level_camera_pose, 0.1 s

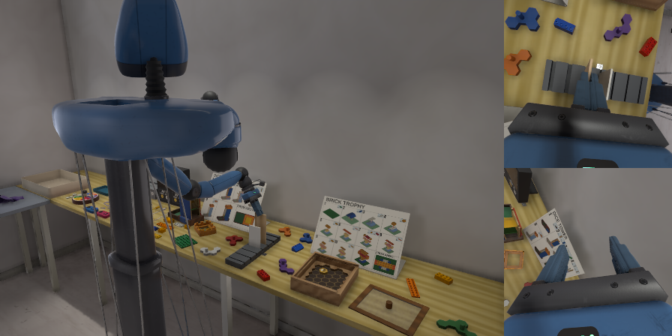R -176 246 1856, 12 59 79, 59 -69 43, 70. L 33 691 1638, 42 85 -32, -57 -3 -82, 4. Base. Camera 881, 0 26 96, 100 1 0
R456561714512559579559431543070 L508673660542585468443497418004 B500500500

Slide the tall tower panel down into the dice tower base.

L508671659542585468443497418000
